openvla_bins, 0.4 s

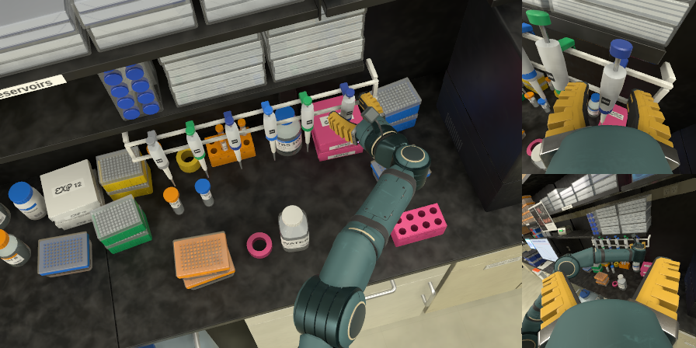R 397 163 817, -70 -56 44, 71 -62 34, 87. L 185 -133 1246, -48 -62 62, 85 -51 14, 54. Camera 1526, -9 -45 -89

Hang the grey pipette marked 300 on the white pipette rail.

128 128 128 128 128 128 254 159 170 99 128 128 128 153
